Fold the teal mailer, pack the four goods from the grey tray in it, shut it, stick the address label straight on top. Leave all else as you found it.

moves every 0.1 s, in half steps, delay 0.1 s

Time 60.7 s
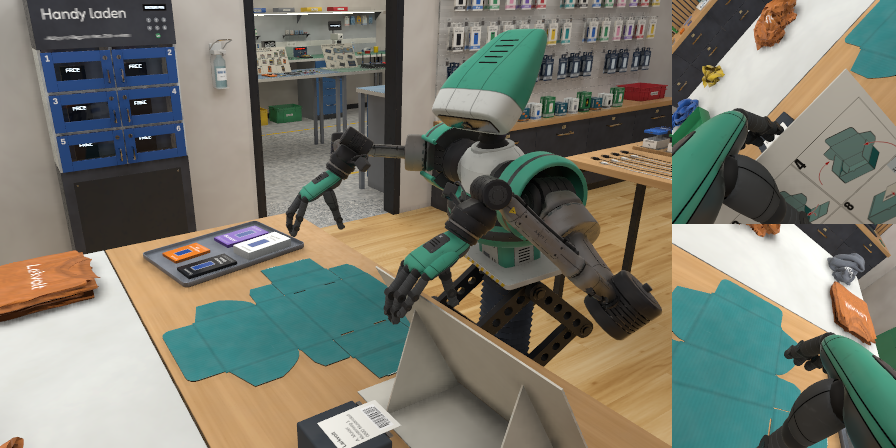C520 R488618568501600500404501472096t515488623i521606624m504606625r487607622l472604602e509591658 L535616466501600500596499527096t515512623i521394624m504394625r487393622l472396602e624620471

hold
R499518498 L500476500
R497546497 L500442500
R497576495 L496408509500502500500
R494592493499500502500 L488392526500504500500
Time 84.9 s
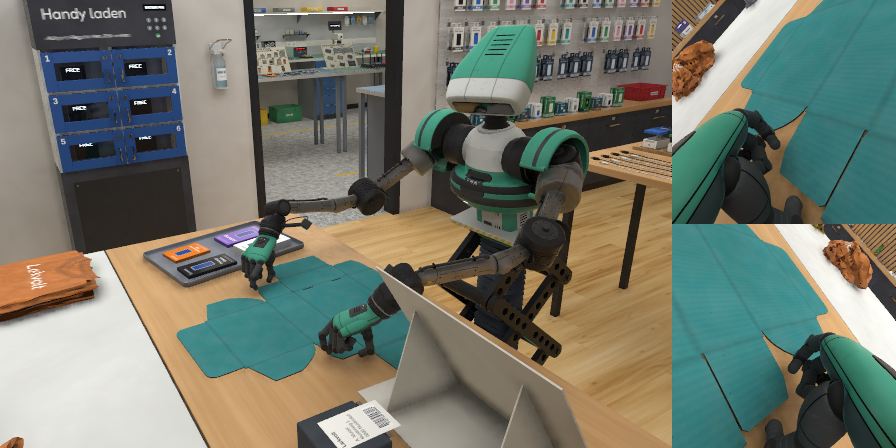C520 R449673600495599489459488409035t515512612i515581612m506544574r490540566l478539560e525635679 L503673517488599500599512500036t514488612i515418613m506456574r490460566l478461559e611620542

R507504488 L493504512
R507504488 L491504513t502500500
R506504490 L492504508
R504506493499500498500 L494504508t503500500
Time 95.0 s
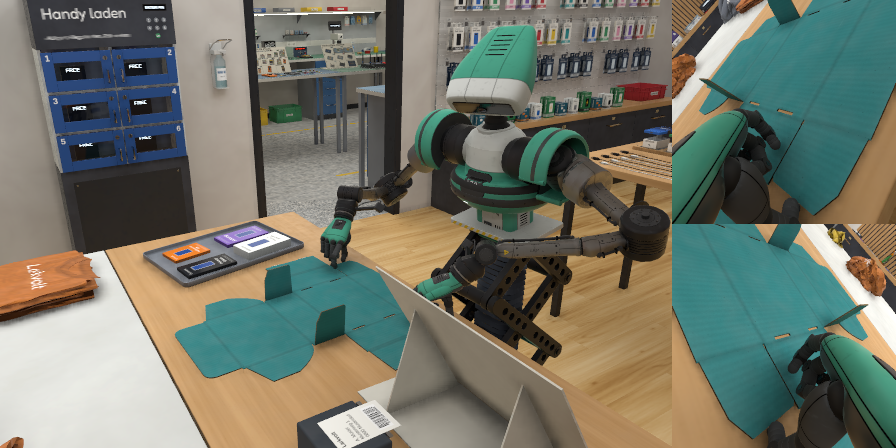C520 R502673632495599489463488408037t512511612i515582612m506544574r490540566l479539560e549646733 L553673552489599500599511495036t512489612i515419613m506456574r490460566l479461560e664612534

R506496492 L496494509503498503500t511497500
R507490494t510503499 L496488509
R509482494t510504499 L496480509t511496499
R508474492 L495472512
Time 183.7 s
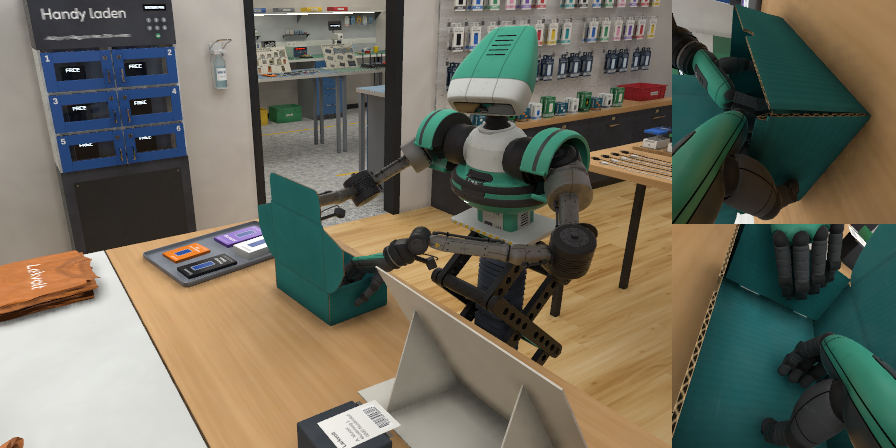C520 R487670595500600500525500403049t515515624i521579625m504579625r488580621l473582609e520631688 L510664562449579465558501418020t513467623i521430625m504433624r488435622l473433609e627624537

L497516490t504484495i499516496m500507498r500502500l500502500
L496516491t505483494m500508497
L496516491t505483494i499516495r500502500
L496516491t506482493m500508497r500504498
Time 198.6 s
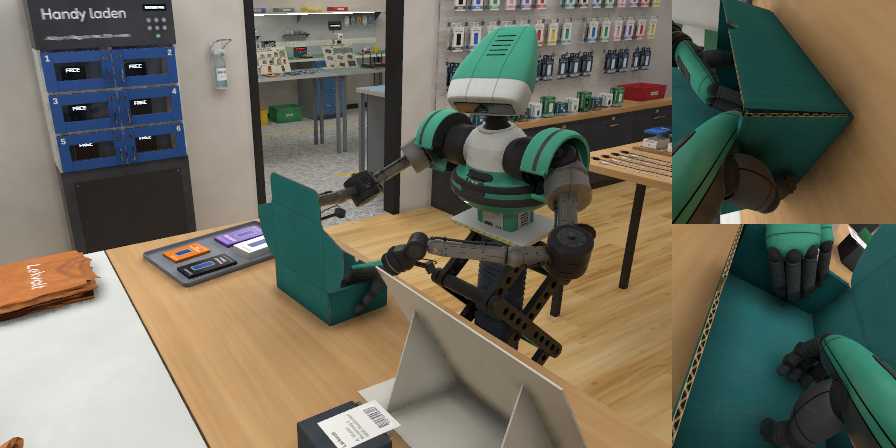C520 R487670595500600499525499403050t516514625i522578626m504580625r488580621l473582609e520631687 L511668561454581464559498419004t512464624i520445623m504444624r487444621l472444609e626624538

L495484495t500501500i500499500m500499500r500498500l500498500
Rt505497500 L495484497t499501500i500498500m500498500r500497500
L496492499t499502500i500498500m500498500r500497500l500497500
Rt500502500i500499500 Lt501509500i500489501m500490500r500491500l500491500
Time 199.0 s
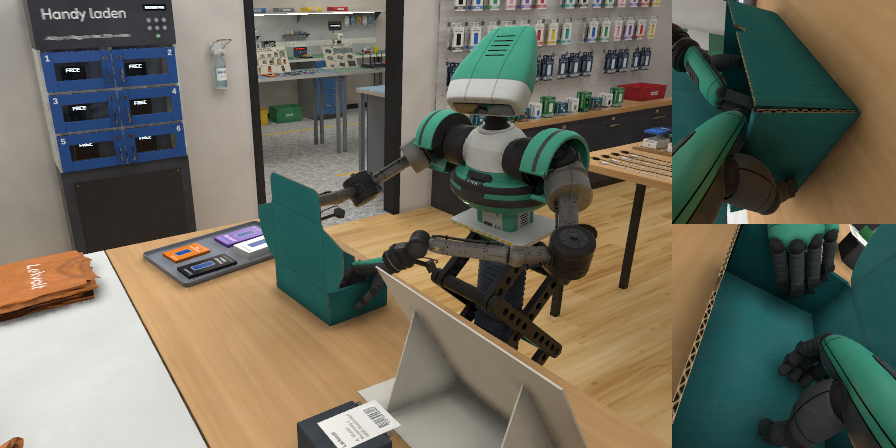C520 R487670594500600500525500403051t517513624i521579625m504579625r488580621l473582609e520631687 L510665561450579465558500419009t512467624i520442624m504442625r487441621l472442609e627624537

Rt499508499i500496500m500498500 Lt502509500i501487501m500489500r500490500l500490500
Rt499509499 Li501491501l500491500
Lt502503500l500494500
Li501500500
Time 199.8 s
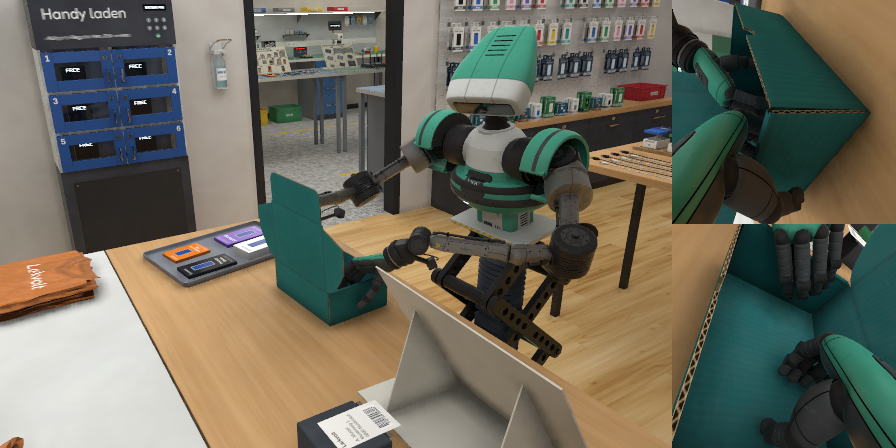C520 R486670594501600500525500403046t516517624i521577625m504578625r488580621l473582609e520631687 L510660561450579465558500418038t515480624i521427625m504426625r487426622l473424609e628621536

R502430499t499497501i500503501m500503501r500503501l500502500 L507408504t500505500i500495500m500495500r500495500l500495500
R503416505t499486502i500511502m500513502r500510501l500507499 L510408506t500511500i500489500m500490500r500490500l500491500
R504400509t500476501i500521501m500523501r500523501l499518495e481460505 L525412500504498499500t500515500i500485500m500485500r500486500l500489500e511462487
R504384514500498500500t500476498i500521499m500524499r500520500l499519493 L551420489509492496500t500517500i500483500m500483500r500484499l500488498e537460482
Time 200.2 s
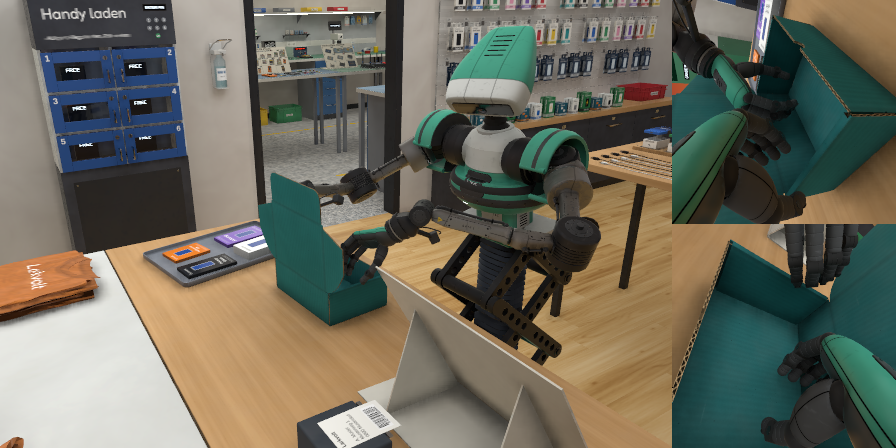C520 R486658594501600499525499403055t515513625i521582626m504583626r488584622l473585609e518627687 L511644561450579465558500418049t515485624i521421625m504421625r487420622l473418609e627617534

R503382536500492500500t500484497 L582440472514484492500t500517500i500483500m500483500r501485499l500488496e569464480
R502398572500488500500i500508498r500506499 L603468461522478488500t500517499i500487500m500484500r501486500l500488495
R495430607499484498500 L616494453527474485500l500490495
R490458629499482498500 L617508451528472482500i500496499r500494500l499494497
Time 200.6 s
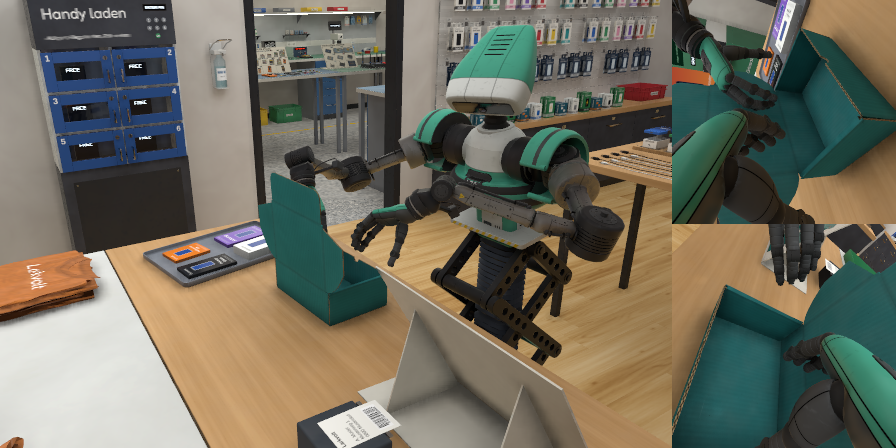C520 R487635601500600499529499404096t515489623i521603625m504606625r488604622l472604602e514619691 L526632557456584468565505424093t515507624i521399625m504399625r488400622l472402606e639610531

R486482638499482498500 L615514451528472482500i500497499m500498500r500497500
R485496640499482498500 L615518451528472482500
R487504642499482498500 L617520451529472484500l500499499
R487506642501482498500 L619522448531470484500
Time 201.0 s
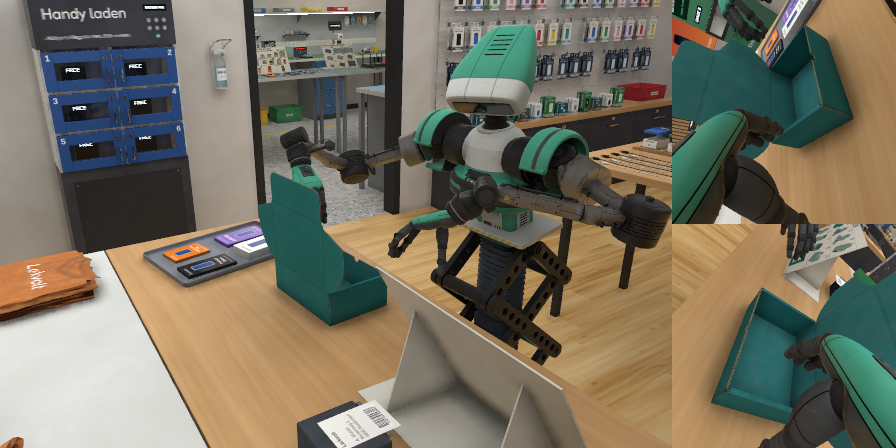C520 R485629627501600497540497408096t515488623i521606624m504607625r488606622l472604602e515618709 L549633548471593478579510439096t515512623i521394624m504394625r488394622l472396603e663602532

R487508642501484498500 L604518454527474485500
R487510640501484498500 L578512465519480487500
R487510623501484498500 L546510480512490491500
R489508594501488498500 L520506491505496497500
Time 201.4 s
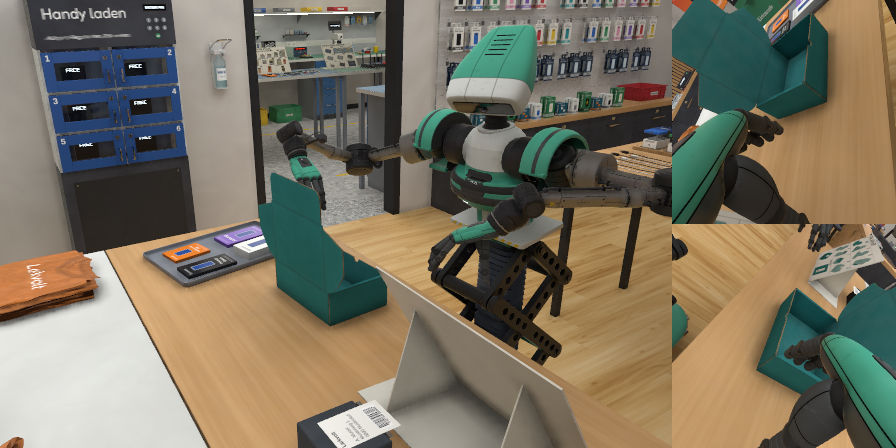C520 R483630655502600497550496414096t515488623i521606624m504607625r488606622l472604602e521616727 L570637540482598491589512456096t515512623i521394624m504394625r488394622l473399604e682590540

R494506555500492500500
R498504523 L499502498
hold
hold
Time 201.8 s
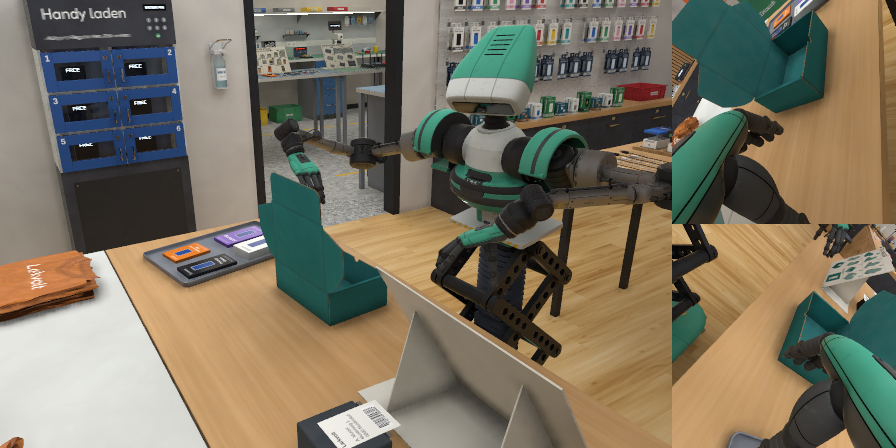C520 R481631668502600496556496417096t515488623i521606624m504607625r488606622l472604602e525614734 L573637539484598493590512458096t515512623i521394624m504394625r488394622l473399604e684588541

hold
hold
hold
R501500502 L502498501
R503498505e502492508 L504498501
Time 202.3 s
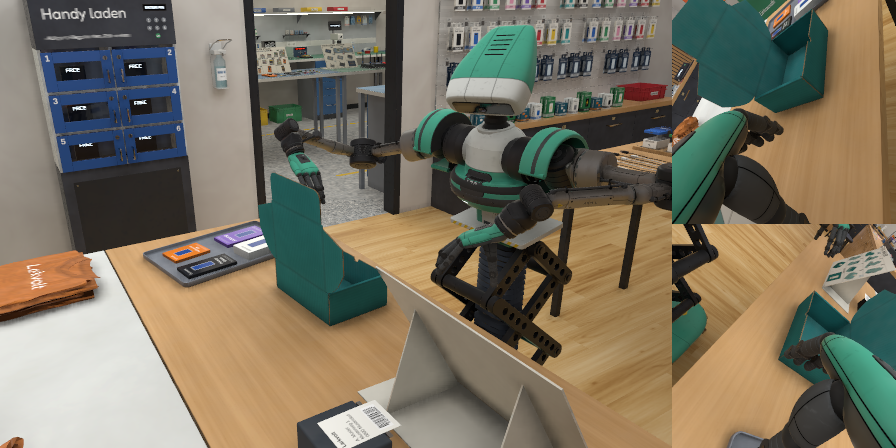C520 R481631668502600497556496417096t515488623i521606624m504607625r488606622l472604602e525614734 L573637539484598493590511458096t515512623i521394624m504394625r488394622l473399604e684588541

Re503492510 L504498501
R503498503 L502498501
hold
hold
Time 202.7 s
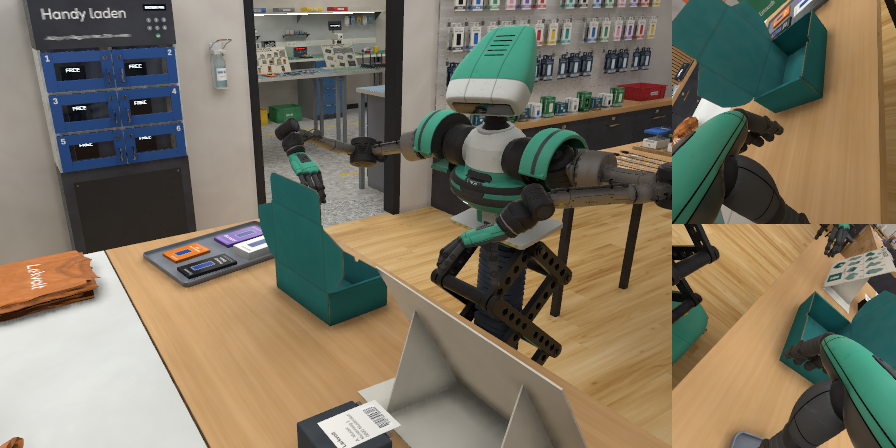C520 R482631669502600497556496417096t515488623i521606624m504607625r488606622l472604602e525613735 L573637539484598492590511458096t515512623i521394624m504394625r488394622l473399604e684588541

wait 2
Li501500500r500501500
Lm501500500r499520501l500503501
Li502500500m502500500r500553486l503535504
Li502500500r502562456l506558484
Lr502539449l506552456
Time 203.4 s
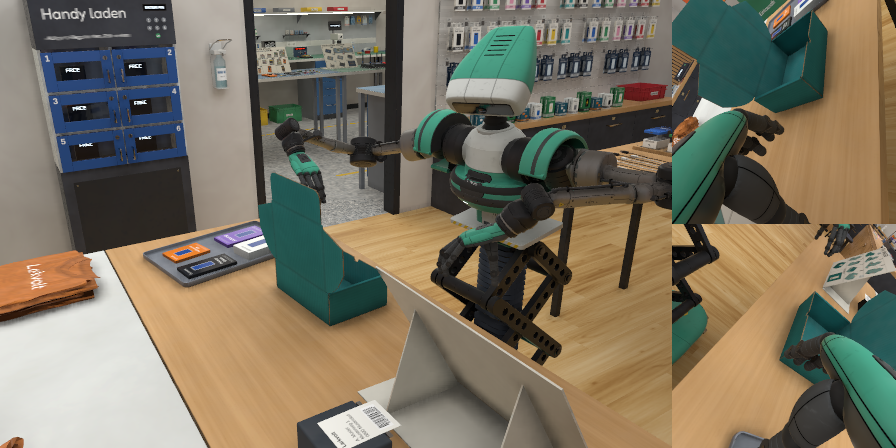C520 R482631669502600497556496417096t515488623i521606624m504607625r488606622l472604602e525613735 L573637539484598493590511458096t515512623i522394624m505394625r487421621l474411609e684588541

Lr501512466l503523454
Lr501501488l500503475
Ll500499494
Rl501497502 Lr501500498l501500498
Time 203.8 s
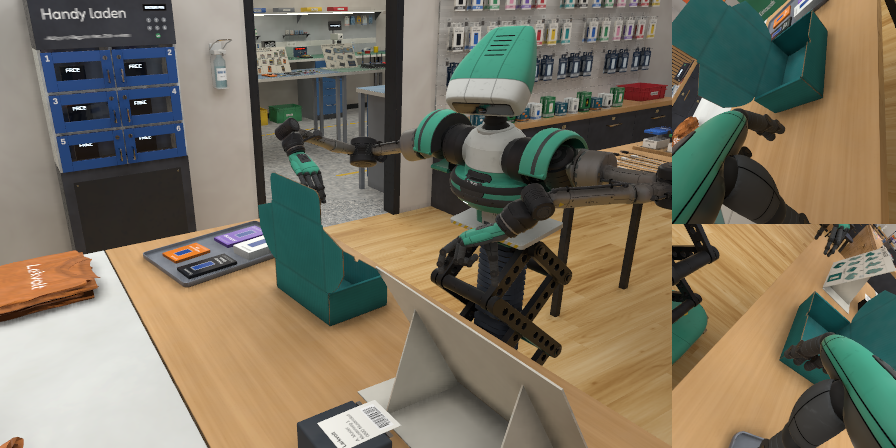C520 R482631669502600497556496417096t515488623i521606624m504607625r488606622l472604602e525613735 L573637539484598493590511458096t515512623i523394624m506394625r490461570l478462562e684588541

Rr500499500 Lr500499496l500499497
Ri501500500r499480501l501491504 Ll500500498
Ri502500500m501500500r500448487l503465504 Lr500500498l500500499
Ri502500500m502500500r502438457l506442483 Lr500500499
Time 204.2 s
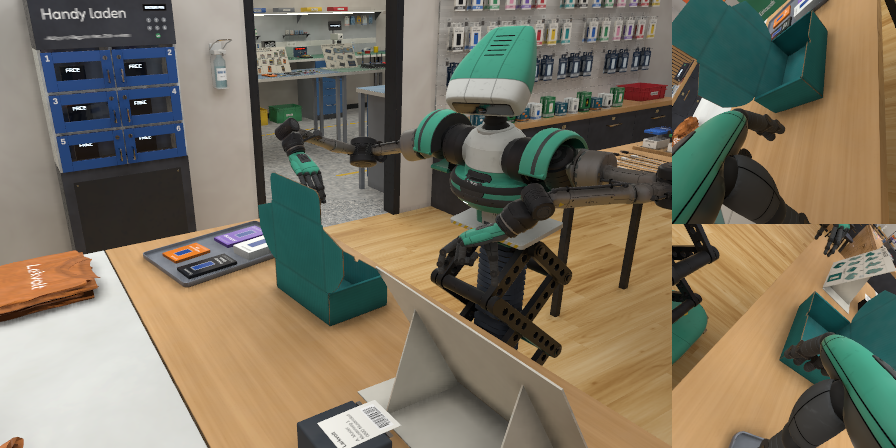C520 R482631669502600497556496417096t515488623i522606624m504607625r487592623l473596606e525613735 L573637539484598493590511458096t515512623i523394624m506394625r490460567l479461560e684588541

Ri502501500r503460448l506450458
Rr501487465l503475457
Rr501499488l500498476
Rl500500494
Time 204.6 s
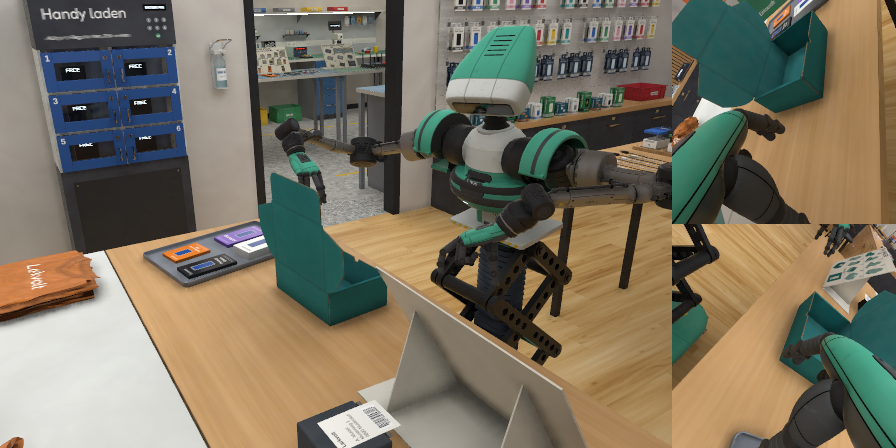C520 R482631669502600497556496417096t515487623i524606624m506607625r490539571l479538566e525613735 L573637539484598493590511458096t515512623i523394624m506394625r490460566l479461560e684588541

Rr500500498l501500498
Rr500501496l501500497
Rr500500498l501500498
Rr500500498l500500499
Rr500501499l500500499
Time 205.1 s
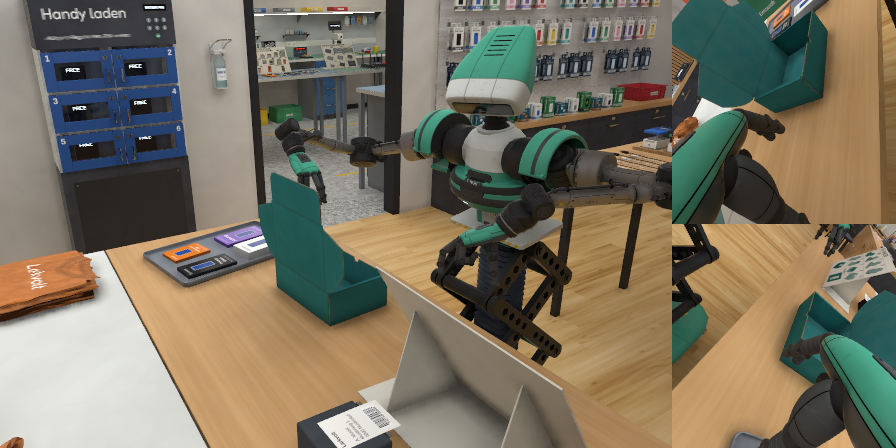C520 R482631669502600497556496417096t515488623i524606624m506607625r490540567l479538560e525613735 L573637539484598493590511458096t515512623i523394624m506394625r490460566l479461560e684588541

Rr500501499
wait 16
B504494503
B512483509
B522470516
B530461521
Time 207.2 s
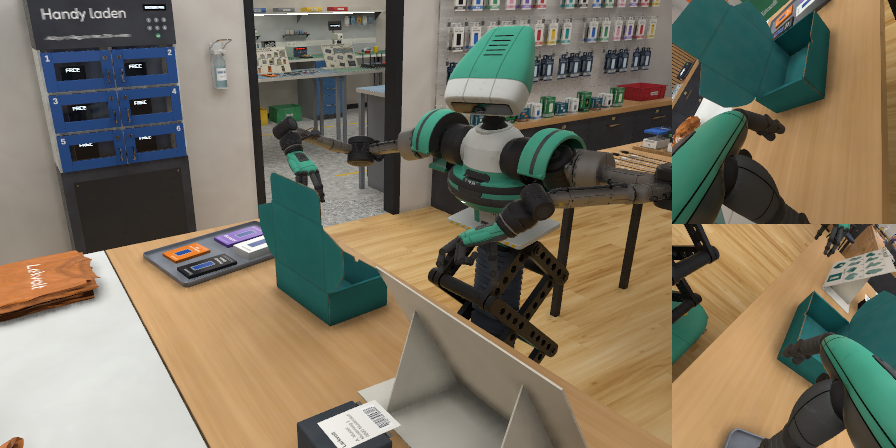C520 R476630668501600497557497418096t515488623i524606624m506607625r490540567l479539560e516613736 L570637540483598492591512460096t515512623i523394624m506394625r490460566l479461560e680588545

B535454525
B537452526
B535454525
B530461521
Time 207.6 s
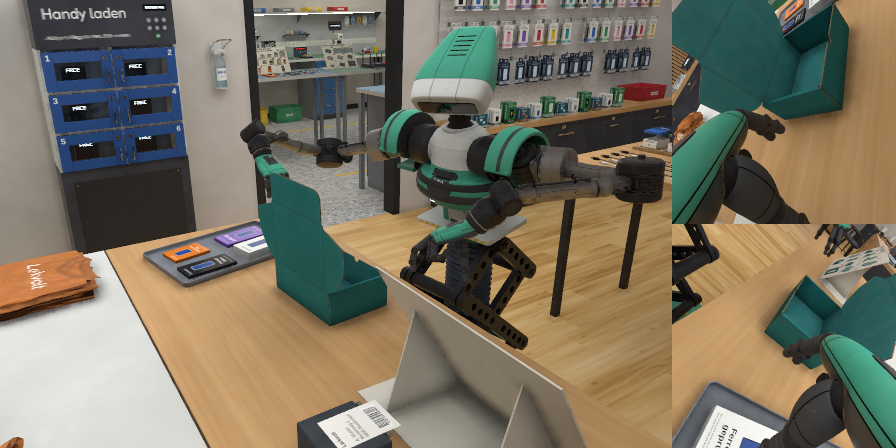C520 R451631665502600497563496422096t515488623i524606624m506607625r490540567l479539560e489613735 L554637544485598491593511466096t515512623i523394624m506394625r490460566l479461560e665588557

B522471516
B513484509
hold
hold
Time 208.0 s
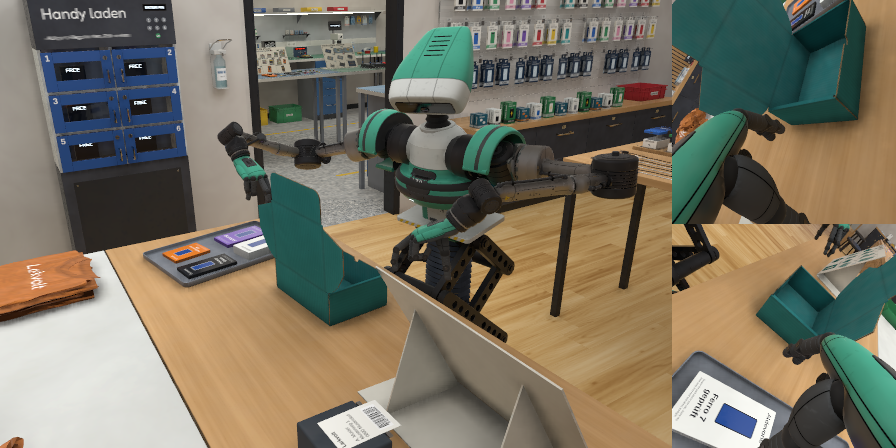C520 R441631663503600497565496424096t515488623i524606624m506607625r490540567l479539560e478613734 L548637545486599491594511469096t515512623i523394624m506394625r490460566l479461560e659588561

hold
hold
hold
hold
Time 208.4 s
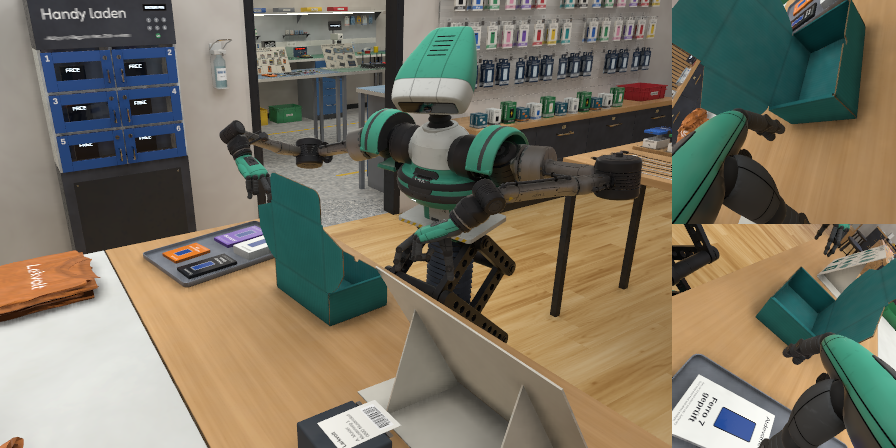C520 R442631663502600497565496424096t515488623i524606624m506607625r490540567l479539560e477613734 L549637545485598491594511469096t515512623i523394624m506394625r490460566l479461560e659588561

L502500499
hold
hold
hold
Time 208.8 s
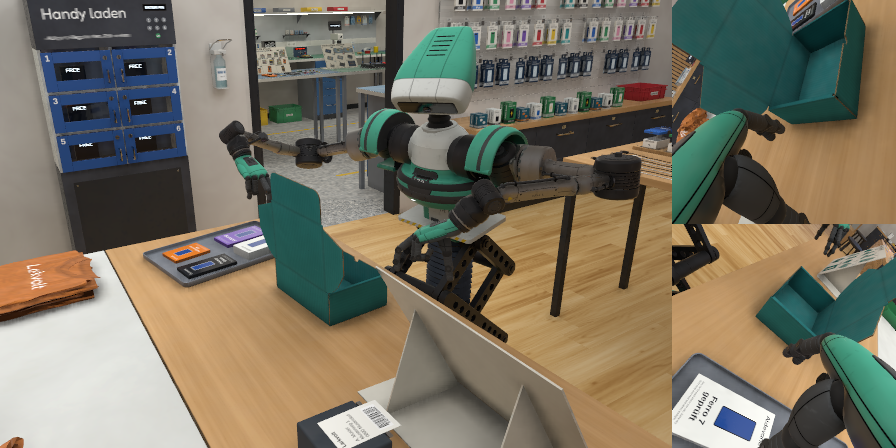C520 R443631663502600497565496424096t515488623i524606624m506607625r490540567l479539560e477613734 L549637545485598491594511469096t515512623i523394624m506394625r490460566l479461560e659588561

hold
hold
hold
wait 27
R499526502t500502501i500498501m500498500
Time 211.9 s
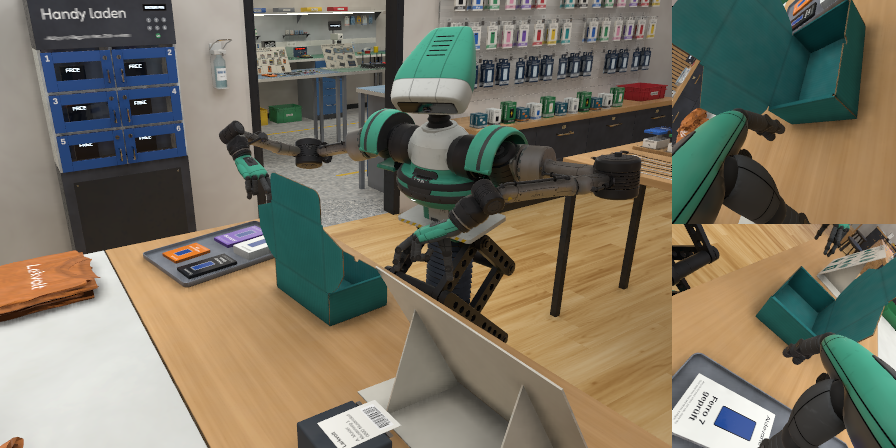C520 R442631663502600497565496424096t515488623i524606624m506607625r490540567l479539560e477613734 L549637545485598491594511469096t515512623i523394624m506394625r490460566l479461560e659588561

R498556507500498500500
R496584509
R496594509501498502500
R498600507502498501500
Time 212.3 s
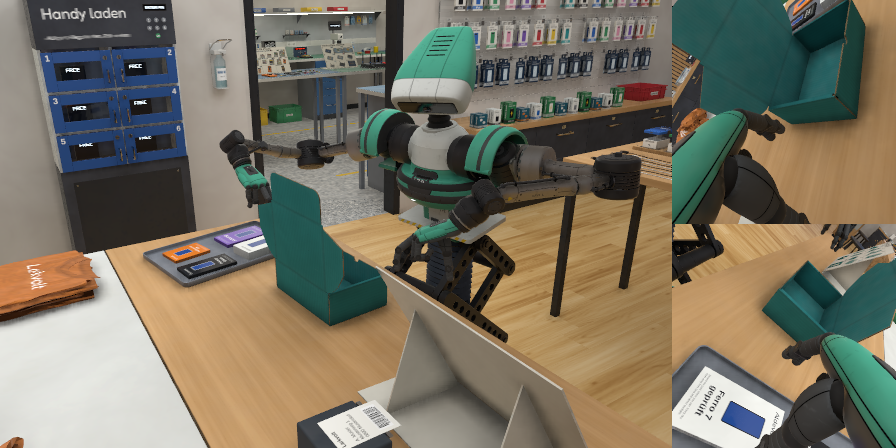C520 R442640664503600497566496425096t515489623i524603625m506605625r490540567l479539560e479615736 L549637545485598491594511469096t515512623i523394624m506394625r490460566l479461560e659588561

R499596504502496501500
R498584501
R500570500
R500554500
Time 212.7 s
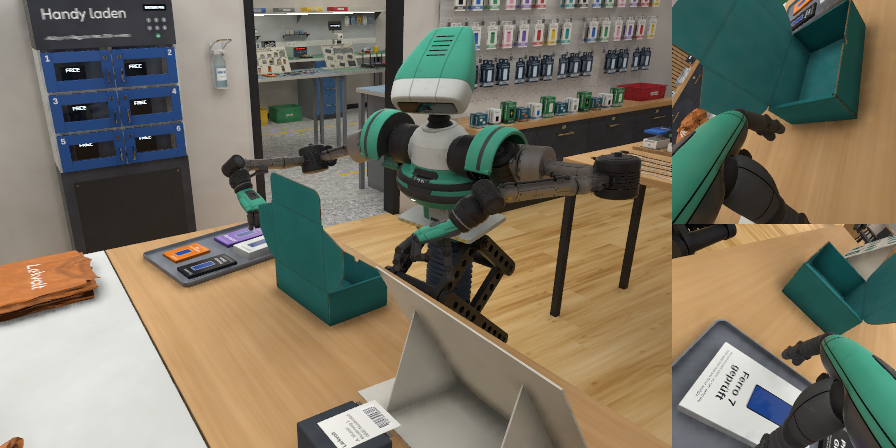C520 R441661665502600498567497426096t515490624i524603625m506605625r490540567l479539560e482620737 L549637545485598491594511469096t515512623i523394624m506394625r490460566l479461560e659588561

R500542500
R500534500
R500528500
R500516500
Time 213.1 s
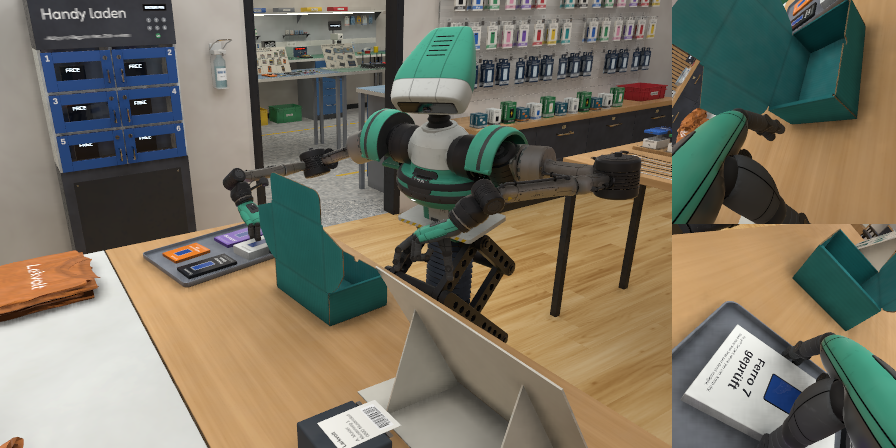C520 R441670665502600498567498426096t515489623i524603625m506605625r490540567l479539560e483623736 L549637545485598491594511469096t515512623i523394624m506394625r490460566l479461560e659588561

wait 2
Ri500501500
hold
Rt501502501m500499501
R500502500
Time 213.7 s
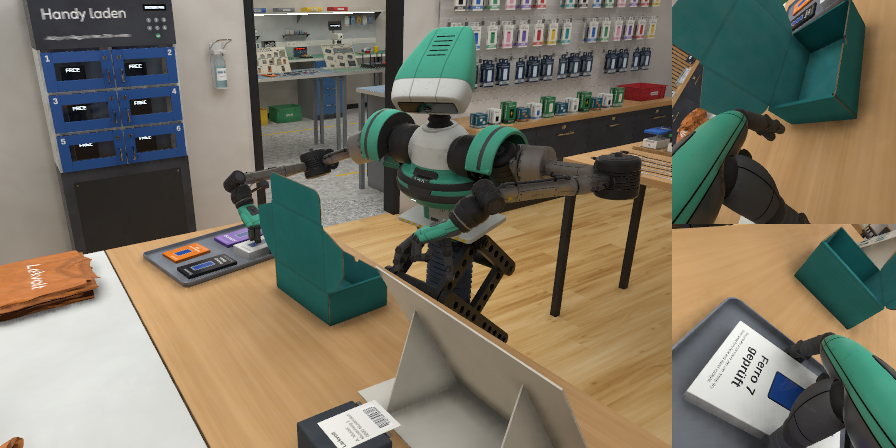C520 R441670665502600498567497426096t515488623i524604625m507605625r490540567l479539560e483623736 L549637545485598491594511469096t515512623i523394624m506394625r490460566l479461560e659588561

R500500500t500501500i500494500m500493500
Rm500494500
Ri500495500m500494500
Rt500501500i500494500m500494500
Ri500494501m500494501
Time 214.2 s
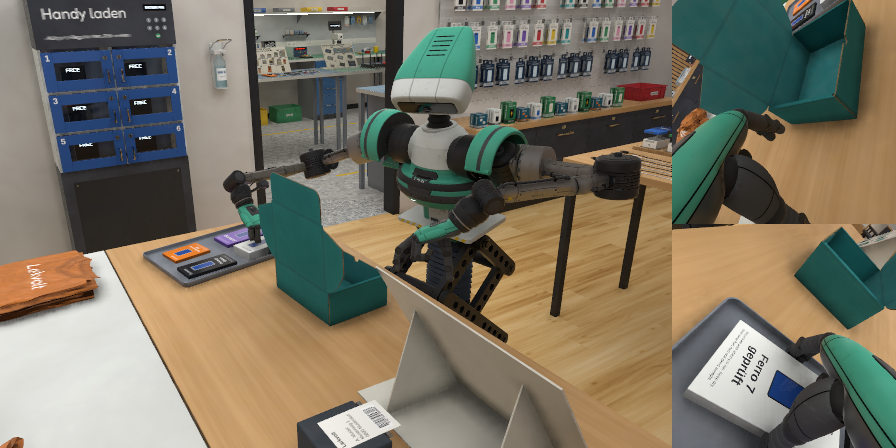C520 R441670665502600498567497426096t515487623i524598625m507600625r490540567l479539560e483623736 L549637545485598491594511469096t515512623i523394624m506394625r490460566l479461560e659588561

Rt500501501i500499500m500494501
Rm500494500
Rm500495500
Rm500499500
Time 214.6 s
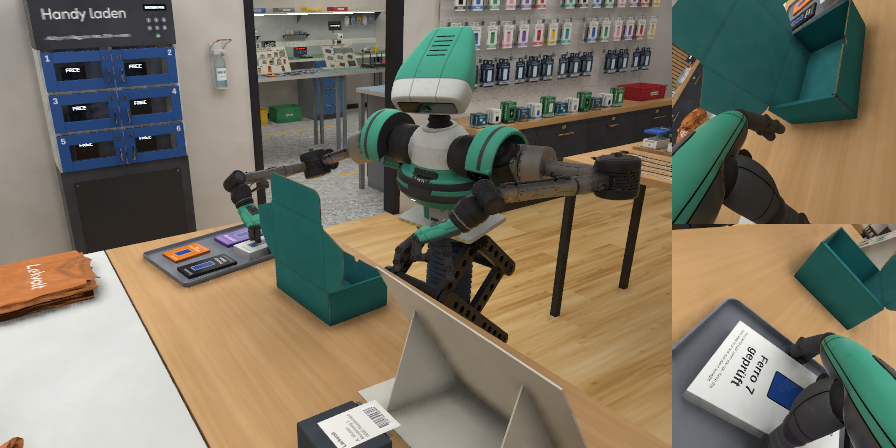C520 R441670665502600498567497426093t515487623i524596625m507596625r490540567l479539560e483623736 L549637545485598491594511469096t515512623i523394624m506394625r490460566l479461560e659588561

Rt500513504i500494501m500495501r500500499l500501499
Rt500526505i499487501m500489500r500500497l500500498
Rt501536504i499482501m499483499l501500497
R501496502t501532503m499483499r500500497l501500497
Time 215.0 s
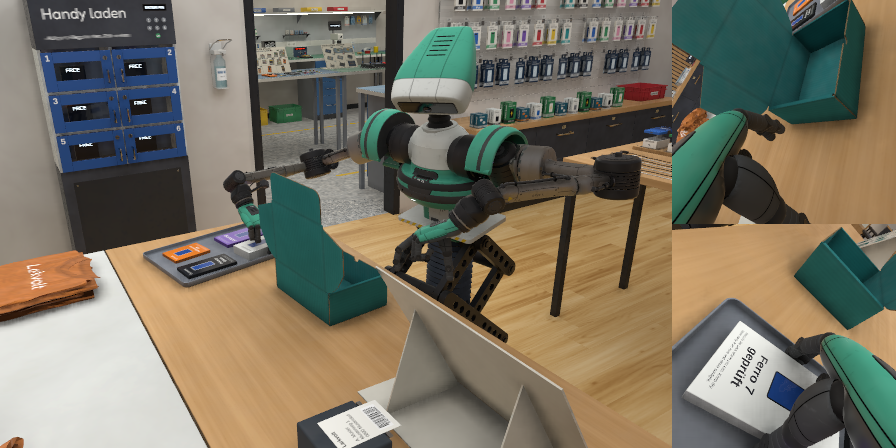C520 R441670665502600498567497426086t515493625i524594625m507594625r490540565l479539558e483623736 L549637545485598491594511469096t515512623i523394624m506394625r490460566l479461560e659588561

R502486499t501532502i499480500m499481498r500500497
R502468499m500481498r500500497l500500498
R500442500t501529502r500500497l500500498e493476506
R500424500
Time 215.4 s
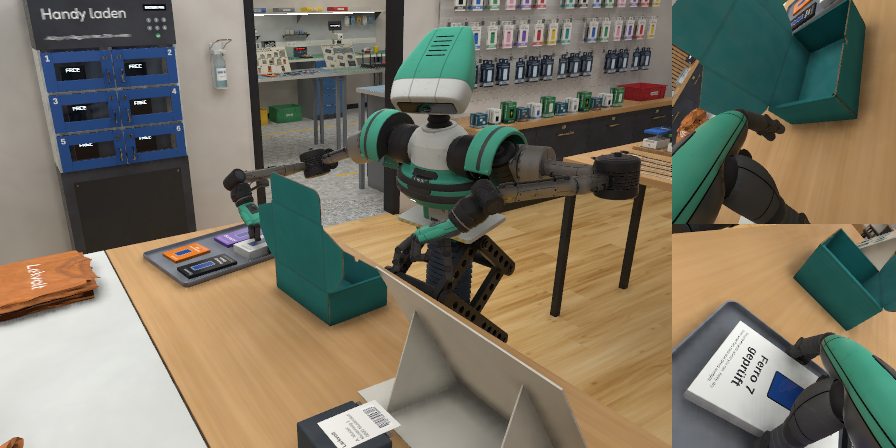C520 R441666665502600498567498426082t515497625i524594625m506594625r490540561l479539555e482621737 L549637545485598491594511469096t515512623i523394624m506394625r490460566l479461560e659588561

R500422500r500500497l500501498
R500440500
R500466500
Rt500529502r499501499l500501498
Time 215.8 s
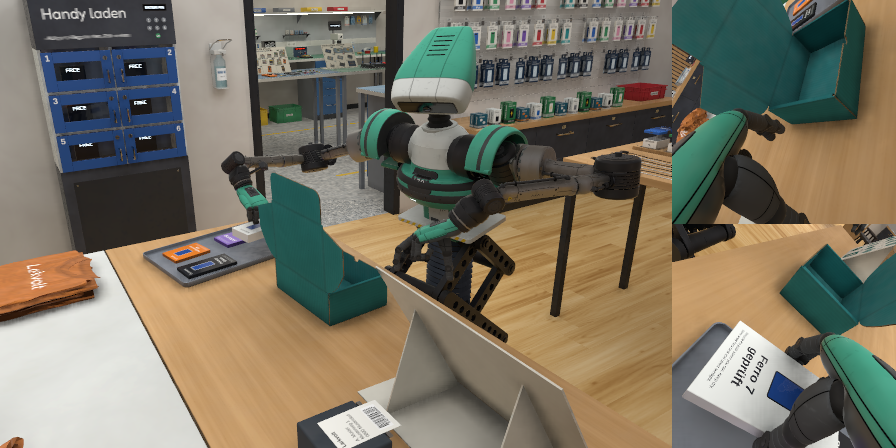C520 R441653665502600498567498426082t515496625i524594625m507594625r491540558l479540553e481617737 L549637545485598491594511469096t515512623i523394624m506394625r490460566l479461560e659588561

hold
hold
Rr500501499l500501499
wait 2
R502496499t501528502r500502499
hold
